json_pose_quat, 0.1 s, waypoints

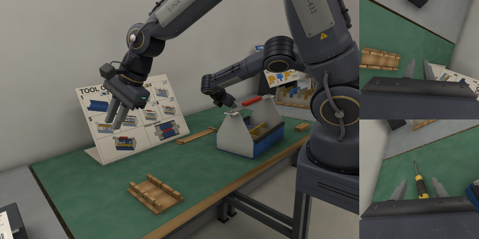R 630 -141 949, 15 -80 -58, -96 1 -27, 62. L 479 527 1067, 39 31 -87, 87 18 46, 19. Base. Camera -103 781 1253, 74 -60 -30, -65 -76 -6
{"right": {"position": [0.630, -0.141, 0.949], "rotation": [0.229, 0.579, -0.674, 0.398], "gripper": 0.062}, "left": {"position": [0.479, 0.527, 1.067], "rotation": [0.065, 0.589, 0.766, 0.250], "gripper": 0.019}, "base": [0.000, 0.000, 0.000]}

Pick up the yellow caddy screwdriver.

{"right": {"position": [0.640, -0.141, 0.936], "rotation": [0.289, 0.642, -0.591, 0.394]}, "left": {"position": [0.478, 0.527, 1.068], "rotation": [0.065, 0.590, 0.766, 0.248]}, "base": [-0.001, 0.000, -0.001]}
